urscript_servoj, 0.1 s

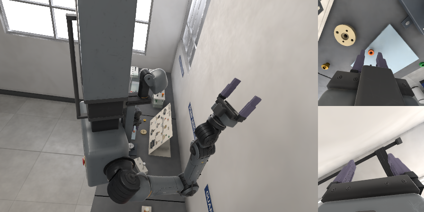R joints 62 0 1 126 -1 -31 -1, 411 -249 1076, 39 0 92, 3 100 -2, 94. L joints 9 19 43 61 -41 -78 -85, 369 589 46, 0 0 -100, -98 -18 0, 36. Torso joints 630. Base. Camera -100 -641 1398, 37 69 -62, 92 -35 17
servoj([1.0871, 0.0045, 0.0136, 2.2065, -0.0185, -0.5472, -0.0214]) # right
rq_move(0) # right
servoj([0.1484, 0.3355, 0.7527, 1.0708, -0.7216, -1.3593, -1.4825]) # left
rq_move(158) # left
set_torso([0.630])
set_base([0.000, 0.000, 0.0000])

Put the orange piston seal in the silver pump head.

servoj([1.1057, 0.0024, 0.0141, 2.1943, -0.0193, -0.5532, -0.0231]) # right
servoj([0.1519, 0.3272, 0.7702, 1.0917, -0.7308, -1.3827, -1.4855]) # left
set_torso([0.619])
